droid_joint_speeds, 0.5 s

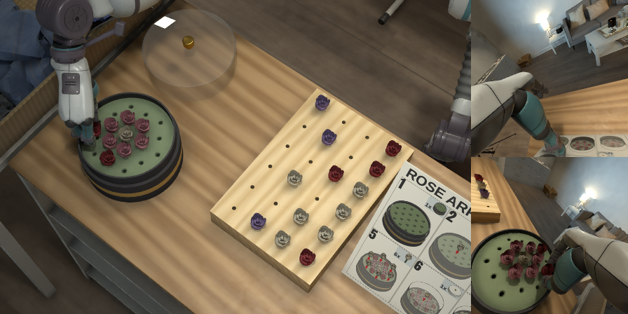R joints 5 91 41 62 111 -71 -45, 615 -873 126, 1 0 -100, 97 26 1, 15, tips 22 33 153, 24 81 155, 9 55 79. L joints 116 8 -42 89 36 -115 47, 831 -53 295, 0 0 -100, -100 0 0, 119, tips 21 13 152, 30 -130 154, 6 -130 154. Torso joints 282. Camera 1223 -335 1441, -43 -16 -89, -30 95 -3

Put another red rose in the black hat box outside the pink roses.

[0.00, 0.00, -0.01, 0.00, 0.01, 0.01, -0.01, 1.00, 0.000, -0.009, 0.002, -0.003, 0.010, 0.003, 0.000, 0.000, 0.000, 0.00, 0.00, 0.00, 0.00, 0.00, 0.00, 0.00, 0.00, 0.000, 0.000, 0.000, 0.000, 0.000, 0.000, 0.000, 0.000, 0.000, 0.000]
